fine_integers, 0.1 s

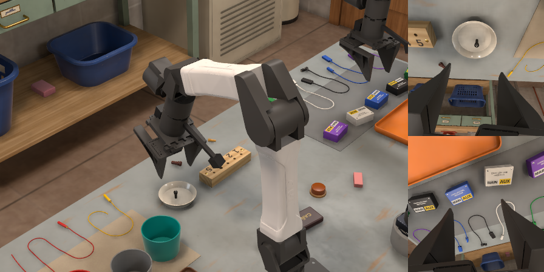R 398 -294 119, 3 4 -100, -6 100 4, 75. L 401 328 92, 32 5 -94, -4 100 4, 75. Camera -591 941 1003, 67 -46 -58, -58 -82 -1
39823,-29366,11939,-970,31044,621,7500,40140,32766,9171,-500,28090,622,7500

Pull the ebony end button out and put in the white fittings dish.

39823,-29361,11939,-973,31043,621,7500,39365,32718,11459,-501,27391,653,7500
